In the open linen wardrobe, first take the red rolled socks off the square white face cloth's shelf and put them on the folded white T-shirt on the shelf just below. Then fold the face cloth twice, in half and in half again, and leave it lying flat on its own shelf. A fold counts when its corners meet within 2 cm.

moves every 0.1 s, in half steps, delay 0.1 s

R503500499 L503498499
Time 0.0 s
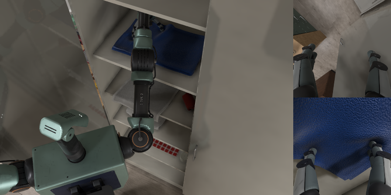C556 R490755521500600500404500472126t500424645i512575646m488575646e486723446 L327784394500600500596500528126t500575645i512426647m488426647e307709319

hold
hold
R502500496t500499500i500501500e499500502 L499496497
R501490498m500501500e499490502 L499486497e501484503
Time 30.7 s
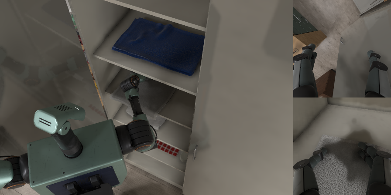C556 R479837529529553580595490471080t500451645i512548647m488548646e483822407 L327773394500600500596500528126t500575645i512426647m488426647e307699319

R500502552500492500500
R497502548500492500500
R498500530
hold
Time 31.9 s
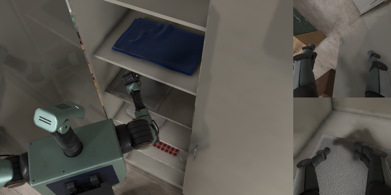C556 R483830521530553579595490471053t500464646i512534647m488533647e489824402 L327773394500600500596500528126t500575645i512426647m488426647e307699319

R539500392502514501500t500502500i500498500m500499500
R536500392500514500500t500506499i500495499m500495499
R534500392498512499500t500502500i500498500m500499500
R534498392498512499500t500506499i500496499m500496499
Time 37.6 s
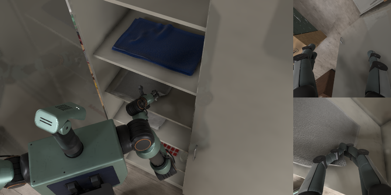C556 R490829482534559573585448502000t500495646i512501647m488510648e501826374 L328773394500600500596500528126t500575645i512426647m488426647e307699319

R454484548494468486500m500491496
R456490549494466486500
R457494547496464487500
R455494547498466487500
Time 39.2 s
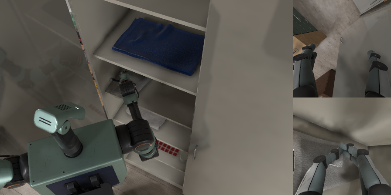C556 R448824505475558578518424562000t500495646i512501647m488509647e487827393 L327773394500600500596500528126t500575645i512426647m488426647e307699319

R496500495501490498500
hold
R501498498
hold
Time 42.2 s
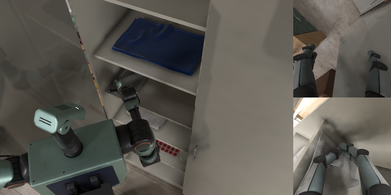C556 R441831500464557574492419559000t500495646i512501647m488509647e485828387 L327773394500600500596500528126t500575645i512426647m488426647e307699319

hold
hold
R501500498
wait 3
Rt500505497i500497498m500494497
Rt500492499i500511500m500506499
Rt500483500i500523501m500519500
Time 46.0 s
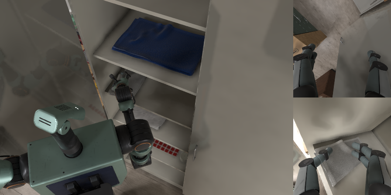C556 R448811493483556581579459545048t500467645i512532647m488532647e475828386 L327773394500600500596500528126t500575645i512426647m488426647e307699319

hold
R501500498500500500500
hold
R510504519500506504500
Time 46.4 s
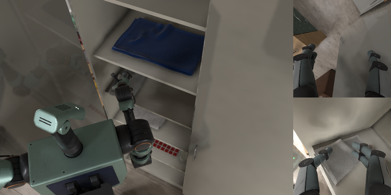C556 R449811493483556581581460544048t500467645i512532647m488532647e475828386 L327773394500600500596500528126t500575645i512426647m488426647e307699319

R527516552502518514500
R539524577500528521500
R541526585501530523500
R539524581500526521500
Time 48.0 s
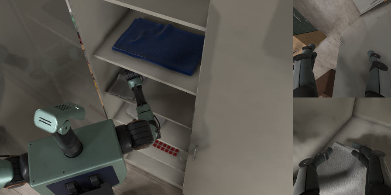C556 R469824536504553585599490502048t500467645i512532647m488532647e487819414 L327773394500600500596500528126t500575645i512426647m488426647e307699319

R499544506
R504546505
R512534502
R526518498
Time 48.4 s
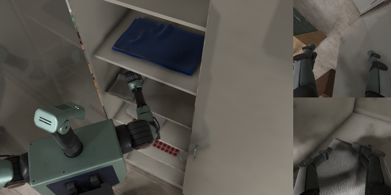C556 R470833538504553585599490502048t500467645i512532647m488532647e487819413 L327773395500600500596500528126t500575645i512426647m488426647e307699319

R538506497
R544500498
R544500498
R542500497
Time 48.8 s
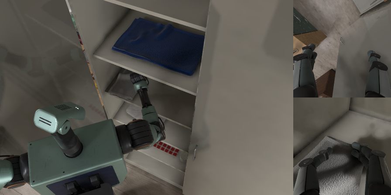C556 R478834537504553585599490502048t500467645i512532647m488532647e495819412 L327773394500600500596500528126t500575645i512426647m488426647e307699319

R541500499
R541500499
R541498499
R533488497
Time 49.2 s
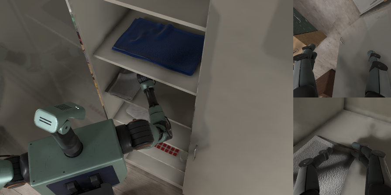C556 R487834538504553585599490502048t500467645i512532647m488532647e503817411 L327773394500600500596500528126t500575645i512426647m488426647e307699319

R523476494
R511462492500498500500
R500456491500496500500
R499468493
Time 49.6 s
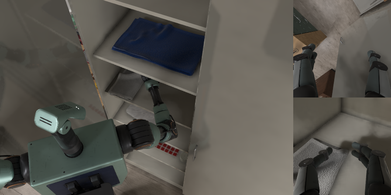C556 R490827536502553585599490504048t500467645i512532647m488532647e508815412 L327773394500600500596500528126t500575645i512426647m488426647e307699319

R500488496
hold
hold
R473490465501492498500
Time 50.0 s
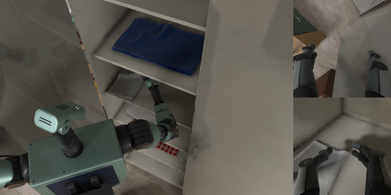C556 R489826536502553585599489504048t500467645i512532647m488532647e508814412 L327773394500600500596500528126t500575645i512426647m488426647e307699319

R446484431501484498500
R435484416501480498500
R434484416500480496500
R435492421500480496500
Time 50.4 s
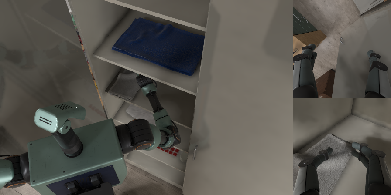C556 R477823520493553585598487516048t500467645i512532647m488532647e510819401 L327773394500600500596500528126t500575645i512426647m488426647e307699319

R435500425501482498500
R436508428500482500500
R440512430498482499500
R441514431499482497500
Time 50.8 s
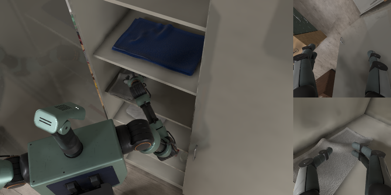C556 R460825503481553583594485531048t500467645i512532647m488532647e504824389 L327773394500600500596500528126t500575645i512426647m488426647e307699319

R447512434501484498500
R468506458500490500500
R488502485500496500500
hold
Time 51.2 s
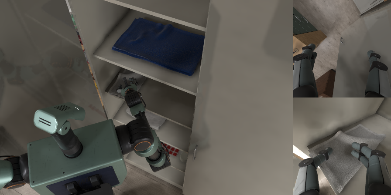C556 R454826495476553582592484537048t500467645i512532647m488532647e497827381 L327773394500600500596500528126t500575645i512426647m488426647e307699319

hold
hold
hold
R502526496
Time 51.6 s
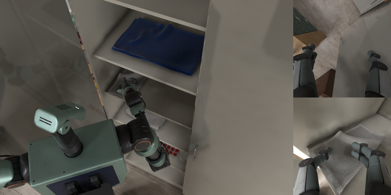C556 R454827496476553582592485537048t500467645i512532647m488532647e497827381 L327773394500600500596500528126t500575645i512426647m488426647e307699319

R502552496
R502548496
R502528496
R498514490
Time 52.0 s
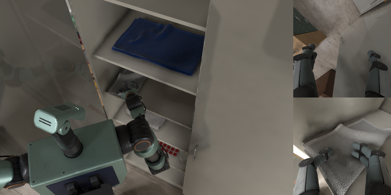C556 R454836495476553582592485537048t500467645i512532647m488532647e496828377 L327773394500600500596500528126t500575645i512426647m488426647e307699319

R493504483
R489500474
R485500468
R485500468t500498501
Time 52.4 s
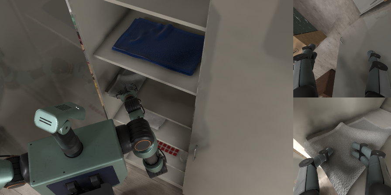C556 R452836491476553582592485537047t500468645i512532647m488533647e491828371 L327773394500600500596500528126t500575645i512426647m488426647e307699319

R486498470m500499500
R492486480
R497472492501498498500
R497468492505490494500
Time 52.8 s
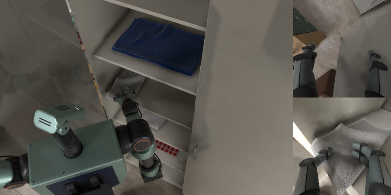C556 R450833487476553582591484537049t500466646i512532647m488532647e487829368 L327773394500600500596500528126t500575645i512426647m488426647e307699319

R496470487511482488500
R496472482513478484500t500501500
R495470479514476482500
R493470478512476481500
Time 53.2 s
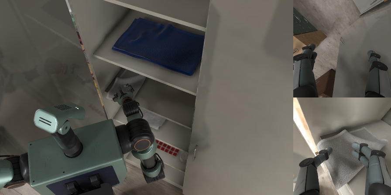C556 R448827484469549582582470548048t500467646i512532647m488532647e491828366 L327773394500600500596500528126t500575645i512426647m488426647e307699319

R493472483511480483500
R497484489507488490500
R500494496
hold
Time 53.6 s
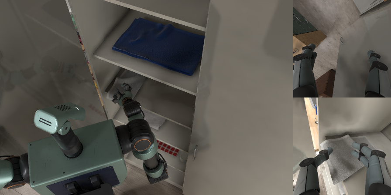C556 R447823482465547581574461554048t500467646i512532647m488532647e494828366 L327773394500600500596500528126t500575645i512426647m488426647e307699319

hold
R490500484513484489500t500496500i500503500m500504500
R477502470525466477500i500504500
R474506468532462474500
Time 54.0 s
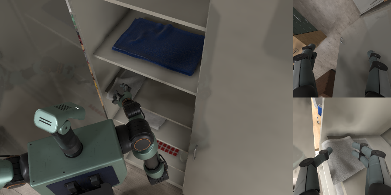C556 R444824479459543581563450559052t500465646i512534647m488534647e495827362 L327773394500600500596500528126t500575645i512426647m488426647e307699319

R478510473532468474500
R481518476530472473500
R485524481530474473500
R491526482530476473500
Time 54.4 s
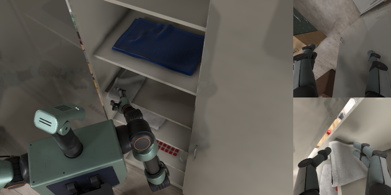C556 R439827474449534579538426556055t500463646i512536647m488536647e496825355 L327773394500600500596500528126t500575645i512426647m488426647e307699319

R494526481530478473500
R495522479529482475500
R496516478529484475500
R499512477528484476500
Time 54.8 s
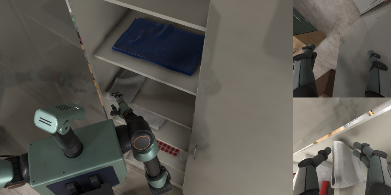C556 R437832470444527578514410541055t500463646i512536647m488536647e497823349 L327773394500600500596500528126t500575645i512426647m488426647e307699319

R500516478526486475500
R505534487523490474500
R511550497520494474500
R518536518514496482500
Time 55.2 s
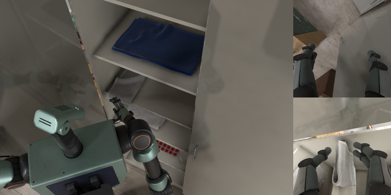C556 R438841467443524578493403524055t500463646i512536647m488536647e498822346 L327773394500600500596500528126t500575645i512426647m488426647e307699319

R522512536507498490500
R521500542503498495500
R518500539502498496500
R517500532502500496500
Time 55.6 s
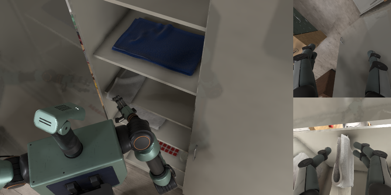C556 R442841475442524578489403521055t500463646i512536647m488536647e504823355 L327773394500600500596500528126t500575645i512426647m488426647e307699319

R514498521502500496500
R509496509
R504498502
hold
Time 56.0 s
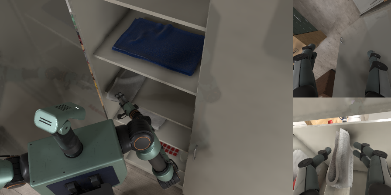C556 R444841479443524578487403521055t500463646i512536647m488536647e507823359 L327773394500600500596500528126t500575645i512426647m488426647e307699319

hold
Rt500505500i500496500m500496500
Ri500495500m500495500
Rt500506499i500495500m500495500
Rt500506499i500495500m500495500
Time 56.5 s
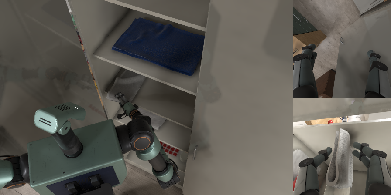C556 R444841479443524578487403521048t500467646i512533647m488532647e506823359 L327773394500600500596500528126t500575645i512426647m488426647e307699319

Rt500506500i500495500m500495500
Ri500495500m500495500
Rt500504500i500495500m500495500
Rt500505500i500495500m500495500
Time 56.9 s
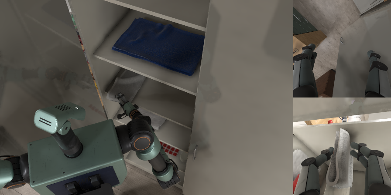C556 R444841479443524578487403521037t500473646i512527647m488527647e506823359 L327773394500600500596500528126t500575645i512426647m488426647e307699319

Rt500505500i500495500m500495500
Rt500505500i500495500m500495500
Rt500505500i500495500m500495500
Rt500505500i500495500m500495500
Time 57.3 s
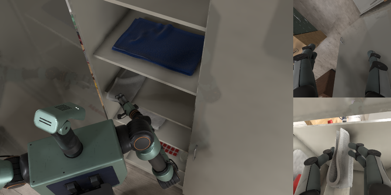C556 R444841479443524578487403521026t500479646i512522647m488521647e506823359 L327773394500600500596500528126t500575645i512426647m488426647e307699319

Rt500505500i500495500m500495500
Rt500505500i500495500m500495500
Rt500505500i500495500m500495500
Rt500505500i500495500m500495500
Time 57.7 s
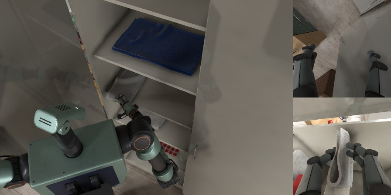C556 R444841479443524578487403521014t500485646i512516647m488516647e506823359 L327773394500600500596500528126t500575645i512426647m488426647e307699319

Rt500505500i500495500m500494500
Rt500505500i500495500m500494500
Rt500505500i500495500m500493499
R502500496t500505500i500495500m500492499
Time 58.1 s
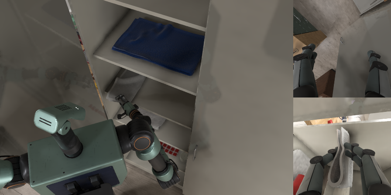C556 R444841479443524578487403520004t500490646i512511647m488513648e506823359 L327773394500600500596500528126t500575645i512426647m488426647e307699319

Rt500506500i500494500m500492499
Rt500507499i500493499m500497498
Rt500503499i500492499m500497498
Rt500506497i500494497m500492497
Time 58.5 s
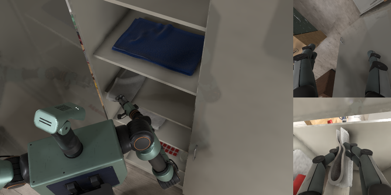C556 R444841478443524578487403520002t500492647i512510649m488513648e506823359 L327773394500600500596500528126t500575645i512426647m488426647e307699319

Rt500512494i500489495m500487496
Rt500518491i500485493m500482494
Rt500520489i500484492m500481492
R501498498t500519490
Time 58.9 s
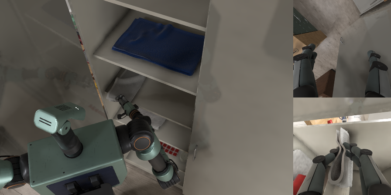C556 R444841479443524578487403520000t500493646i512509648m488511648e506823359 L327773394500600500596500528126t500575645i512426647m488426647e307699319

R501498498
R501496498
hold
R502496496
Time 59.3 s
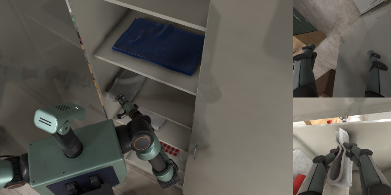C556 R444840479443524578487403520000t500493646i512509648m488510648e507823359 L327773394500600500596500528126t500575645i512426647m488426647e307699319

R502494496
R501492498
R503492499
R503492499
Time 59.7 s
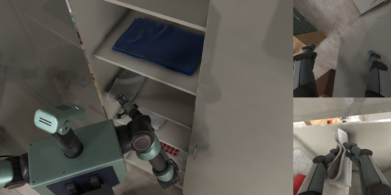C556 R444839479443524578487403521000t500493646i512509648m488510648e507823359 L327773394500600500596500528126t500575645i512426647m488426647e307699319

R501494498m500484493
R501494498
R501492498
R501492498
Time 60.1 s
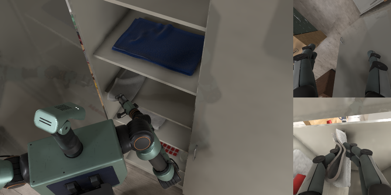C556 R444838479443524578487403521000t500493646i512509648m488509648e507823359 L327773394500600500596500528126t500575645i512426647m488426647e307699319

R502494496
R502496496
hold
hold
R503482504487504516500
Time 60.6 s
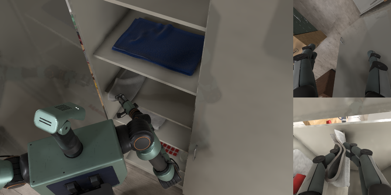C556 R444838478443524578487403520000t500493646i512509648m488509648e508823359 L327773394500600500596500528126t500575645i512426647m488426647e307699319

R505466507474510532500
R509458509470512536500
R509458509469512538500i500484493
R508460511469512538500
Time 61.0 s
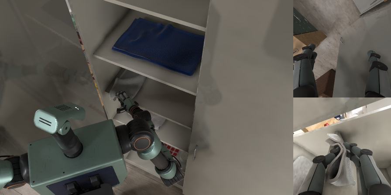C556 R445831480442526578510408538000t500494646i512509648m488510648e513821364 L327773394500600500596500528126t500575645i512426647m488426647e307699319

R509464514469512538500
R512468520472514537500
R516470526472516537500
R516470529471516539500
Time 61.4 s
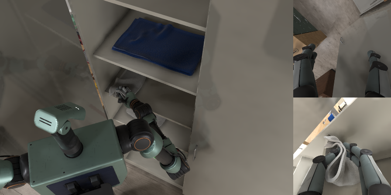C556 R447823485443527577541428556000t500494646i512509648m488510648e519819372 L327773394500600500596500528126t500575645i512426647m488426647e307699319

R516474529471516539500
R517474532471518539500
R519476533472518537500
R520482535470518536500
